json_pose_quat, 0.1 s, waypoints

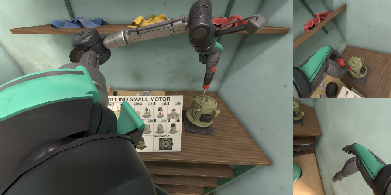R 259 -376 481, 0 0 -100, 99 14 0, 96, tips 15 -12 123, 21 106 124, 4 106 125, -13 107 122, -28 104 102. L 466 252 395, 22 -13 -97, -94 -31 -17, 14, tips 13 -27 124, 16 -67 125, 7 -45 63, -10 -43 56, -22 -42 51. Base. Head 57 39. Camera 51 72 581, 42 65 -63, 84 -55 -1
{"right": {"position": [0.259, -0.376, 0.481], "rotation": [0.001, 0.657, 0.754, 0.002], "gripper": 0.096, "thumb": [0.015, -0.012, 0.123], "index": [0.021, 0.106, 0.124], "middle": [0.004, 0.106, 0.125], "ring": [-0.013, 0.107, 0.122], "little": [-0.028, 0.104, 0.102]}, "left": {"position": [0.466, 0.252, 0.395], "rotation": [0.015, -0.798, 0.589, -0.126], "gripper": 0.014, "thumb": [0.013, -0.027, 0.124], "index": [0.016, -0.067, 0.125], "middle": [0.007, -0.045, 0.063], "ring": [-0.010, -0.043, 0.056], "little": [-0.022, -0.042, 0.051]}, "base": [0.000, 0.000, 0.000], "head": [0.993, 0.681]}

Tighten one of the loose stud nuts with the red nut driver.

{"left": {"position": [0.466, 0.252, 0.391], "rotation": [0.015, -0.779, 0.613, -0.126], "gripper": 0.000, "thumb": [0.018, -0.064, 0.108], "index": [0.022, -0.030, 0.107], "ring": [-0.010, -0.042, 0.057]}, "head": [0.979, 0.681]}
